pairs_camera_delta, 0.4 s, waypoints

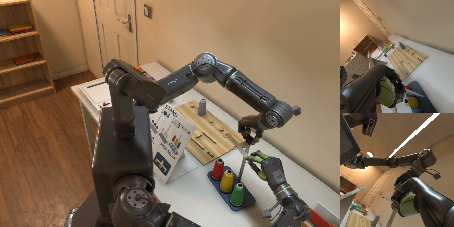R 293 167 1023, -41 -26 87, -12 -94 -33, 4, tips 16 35 125, 25 53 126, 6 53 125, -10 43 56, -22 42 51. L 304 95 1081, -3 79 61, 41 57 -71, 23, tips 15 -25 124, 24 -64 125, 6 -63 125, -10 -40 63, -21 -39 57. Base. Camera 1008, 2 -79 -61

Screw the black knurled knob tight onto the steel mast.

R: position x=+0 y=+0 z=+1 rotation rx=+0.2 ry=+0.4 rz=+0.3 grip=-4 thumb thumb_x=+1 thumb_y=+12 thumb_z=-4 index index_x=-2 index_y=-9 index_z=-3 middle middle_x=-1 middle_y=+0 middle_z=+0 ring ring_x=+0 ring_y=+0 ring_z=+0 little little_x=+0 little_y=+0 little_z=+0 | L: position x=+0 y=+0 z=+1 rotation rx=-1.4 ry=+28.9 rz=+22.0 grip=-14 thumb thumb_x=+1 thumb_y=-14 thumb_z=-3 index index_x=-1 index_y=+10 index_z=-3 middle middle_x=+0 middle_y=+9 middle_z=-3 ring ring_x=+0 ring_y=+0 ring_z=-5 little little_x=+0 little_y=-1 little_z=-4 | base forward=+0 left=+0 turn_left=+0.0
